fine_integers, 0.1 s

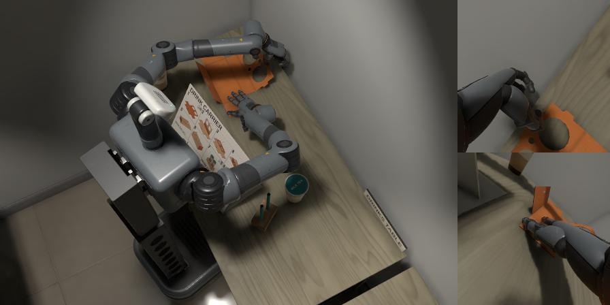R 503 115 -26, 0 12 -99, 13 98 12, 50, tips 73 85 87, 34 146 93, 6 157 97, -22 148 93. L 712 162 114, -8 2 -100, -82 56 8, 23, tips 17 -17 113, 26 -70 108, 6 -44 74, -13 -40 66. Base. Camera -148 -685 1792, 24 35 -90, 77 -64 -4
50310,11548,-2568,-2074,-31247,-1830,4971,7348,8523,8681,3373,14594,9273,560,15695,9668,-2227,14767,9303,71168,16197,11420,14432,-27268,-887,2311,1737,-1748,11301,2613,-7033,10802,560,-4385,7383,-1312,-4017,6583,0,0,0

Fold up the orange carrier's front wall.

50285,11334,-3338,-1921,-31346,-1269,5246,7718,8105,8798,3391,14592,9291,560,15284,10194,-2267,14738,9277,71682,16183,11117,14646,-27339,-948,1618,1837,-2548,10701,2613,-6533,10602,560,-4385,7083,-1312,-4017,6383,12,0,-5
